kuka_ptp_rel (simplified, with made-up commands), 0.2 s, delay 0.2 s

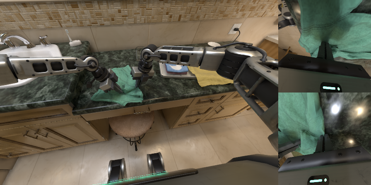R joints 81 26 -94 80 -91 67 42, 512 -58 22, 5 25 -97, 22 -95 -23, 4. L joints 89 31 -109 87 -70 49 131, 481 45 25, 0 -47 -88, 100 -8 4, 2. Torso joints 317. Base. Head -8 50. Camera 116 -11 431, 64 -9 -77, -14 -99 0

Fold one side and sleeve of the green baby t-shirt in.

R: GRIP(5.8)
L: PTP_REL {A1 0.11, A2 1.06, A3 0.07, A4 0.87, A5 -0.09, A6 0.30, A7 -1.42}
L: GRIP(0.0)
